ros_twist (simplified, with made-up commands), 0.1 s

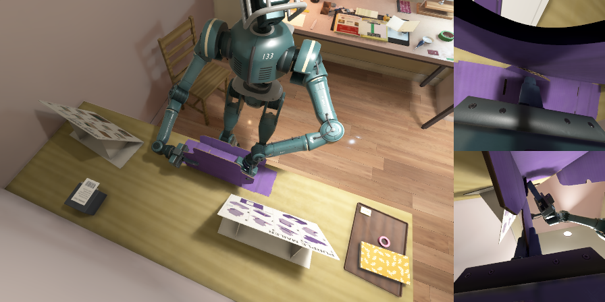R 550 -109 121, 1 100 1, -100 1 0, 3. L 527 83 31, 41 -34 -85, -8 -94 34, 0. Base. Camera 854 187 1007, -41 -18 -89, -38 93 -2

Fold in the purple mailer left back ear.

right_twist: {linear: {x: 0.000, y: 0.000, z: 0.000}, angular: {x: 0.00, y: 0.00, z: 0.00}}
right_gripper: {position: 0.000}
left_twist: {linear: {x: -0.100, y: 0.121, z: -0.002}, angular: {x: -0.47, y: -0.09, z: -0.08}}
left_gripper: {position: 0.000}
cmd_vel: {linear: {x: 0.000, y: 0.000}, angular: {z: 0.00}}
